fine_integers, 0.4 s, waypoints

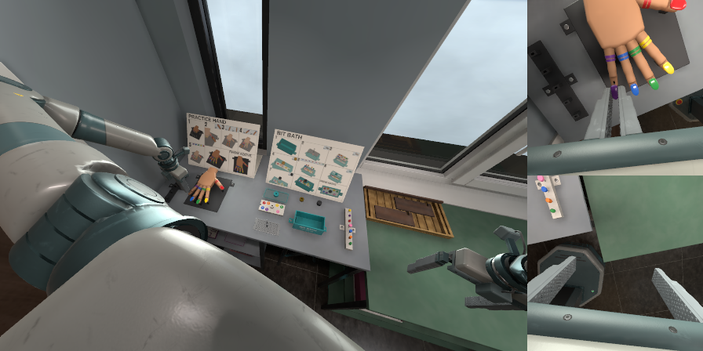R 445 -321 244, 1 0 -100, 0 -100 0, 128. L 284 631 99, 0 -1 -100, 4 -100 1, 11. Base. Head 35 52. Camera 115 44 815, 50 35 -79, 58 -82 0
44475,-32065,24395,31394,-4,133,12800,28361,63127,9871,31341,567,-79,1091,0,0,0,6137,9085

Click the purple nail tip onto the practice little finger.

44480,-32039,24405,31397,-4,138,12800,28327,63135,6888,31430,707,-57,13,0,2,3,6134,9085
